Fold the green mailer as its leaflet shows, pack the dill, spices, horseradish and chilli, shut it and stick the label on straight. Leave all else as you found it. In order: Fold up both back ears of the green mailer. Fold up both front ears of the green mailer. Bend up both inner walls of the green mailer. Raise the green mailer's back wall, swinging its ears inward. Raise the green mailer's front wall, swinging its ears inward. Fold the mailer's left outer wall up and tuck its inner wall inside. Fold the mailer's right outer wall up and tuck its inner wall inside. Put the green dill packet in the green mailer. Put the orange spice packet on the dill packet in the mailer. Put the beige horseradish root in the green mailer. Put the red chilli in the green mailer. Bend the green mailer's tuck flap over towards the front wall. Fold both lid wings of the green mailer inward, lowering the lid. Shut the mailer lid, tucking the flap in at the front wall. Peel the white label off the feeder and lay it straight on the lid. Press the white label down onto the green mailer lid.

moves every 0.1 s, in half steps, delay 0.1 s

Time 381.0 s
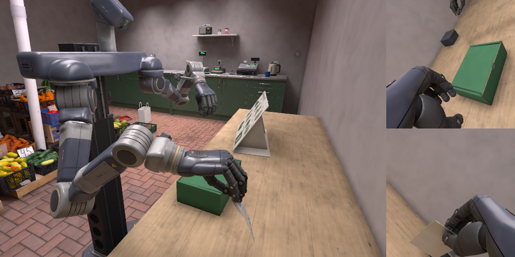C520 R521572352554583491584445502000t515541623i521553625m504553625r488550621l472549610e419597371 L514567483507598483464518591030t515476624i521430625m504431625r487430622l472428610e482567574

R420488571502478523500e478494488
R421488569502478523500e480490484
R421488569502478523500e483488483
R420488571500478520500e485484481
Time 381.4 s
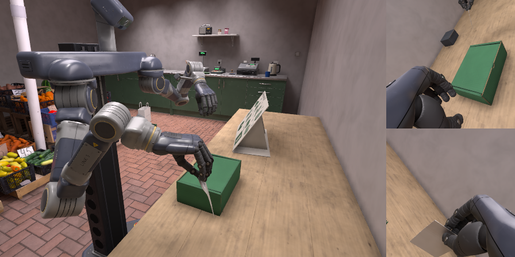C520 R503570367541591499590460514000t515541623i521553625m504553625r488550621l472549610e414595369 L514567483507598483464518591030t515476624i521430625m504431625r487430622l472428610e482567574

R420488571500478522500
R420488571502478523500
R420486571502478523500e491474472
R420486571502478523500e471458456
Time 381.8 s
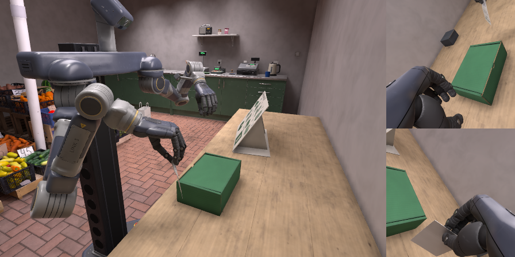C520 R485568382526596504592474528000t515541623i521553625m504553625r488550621l472549610e411592364 L514567483507598483464518591030t515476624i521430625m504431625r487430622l472428610e482567574

R428490564500480520500e458448452
R455494539502488513500e471464468
Re490486488
hold
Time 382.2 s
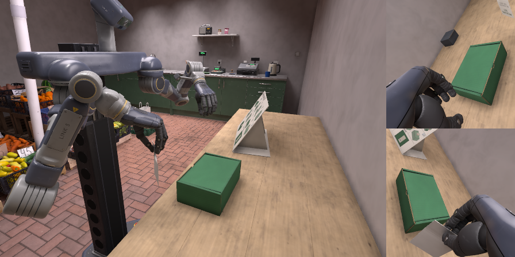C520 R475566391516598506592483536000t515541623i521553625m504553625r488550621l472549610e405584358 L514567483507598483464518591030t515476624i521430625m504431625r487430622l472428610e482567574

hold
Rt499505499i500494498 B499501499
B490504495
B477510488
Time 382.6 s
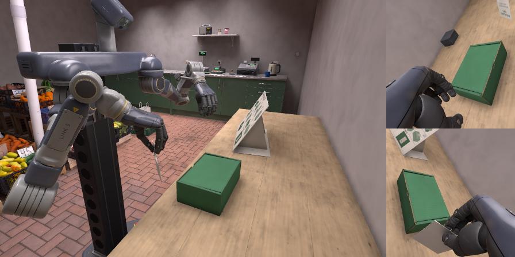C520 R474567391516599506592483536000t515541624i521552625m504553625r488550621l472549610e404584359 L514567483506598484464518592030t515476624i521430625m504431625r487430622l472428610e482567575

B468514483
B469514484
B479509490
hold
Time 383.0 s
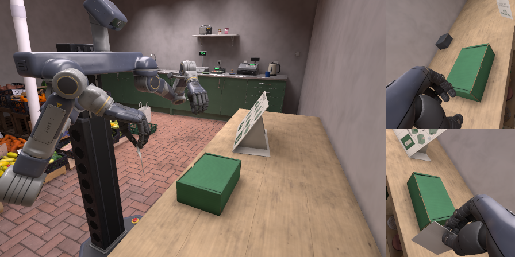C520 R459565401517598505593482532000t515541624i521552625m504553625r488550621l472549610e389584369 L503566491507598483468519593030t515476624i521430625m504431625r487430622l472428610e477567582

hold
hold
hold
hold
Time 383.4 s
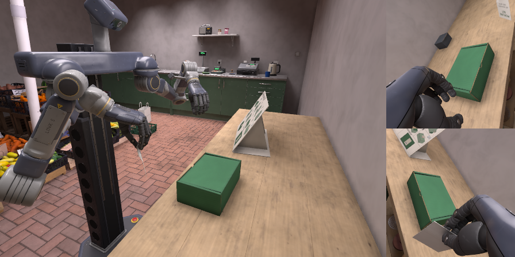C520 R462567398516599506593483532000t515541624i521552625m504553625r488550621l472549610e390584369 L506567488505598483468517593030t515476624i521430625m504431625r487430622l472428610e478567582

Rt500506498i499495498
hold
hold
hold
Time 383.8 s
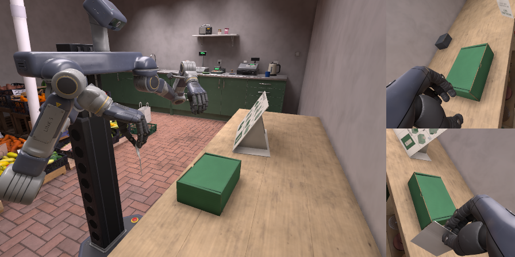C520 R461566399517598505593483532000t515541624i521552625m504553625r488550621l472549610e390584369 L505567489506598483468518593030t515476624i521430625m504431625r487430622l472428610e477567582

hold
R526502515500510488500 L506506489502506500500t500498500i500501500r500502500l500502500
R554504528498520477500 L519512475502512500500t500493499i500504500m500502500
R567506532497524473500 L526516470502514500500t500498500i500501500m500501500
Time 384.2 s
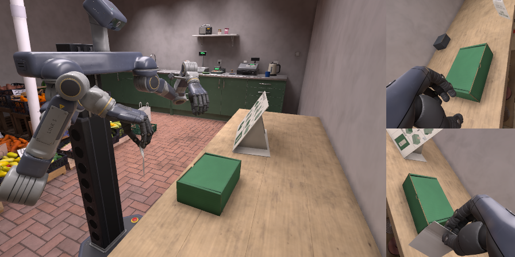C520 R467567401525597504594475525000t515541624i521552625m504553625r488550621l472549610e392587371 L507568486505599484472517595027t515473624i521432625m504431625r487431622l472429610e481567580

R569506533499524471500 L526516470504512501500t500495499i500503499m500502499
R567506534499524471500 L522514469504512501500t500502500i500500499m500501500
R565504534499524471500 L522512469502514500500i500500501
R565504534499524469500 L522514469502514500500i500499501
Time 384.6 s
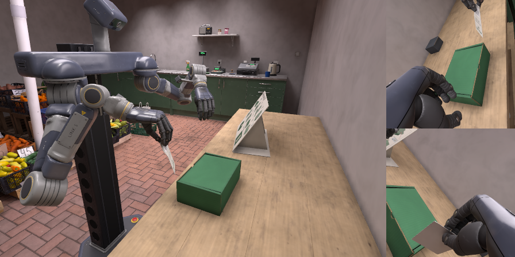C520 R483568408544590497590456508000t515541624i521552625m504553625r488550621l472549610e400596380 L513572479502599486482514597025t515472624i521433625m504433625r487432622l472430610e489566574

R567504532497524469500 L522514469502514500500e531492475
R567506532497524471500 L524514470502514500500
R567506532499524471500e524532559 L524514470502512500500
R567506534499524471500e522526557 L522514469502512500500
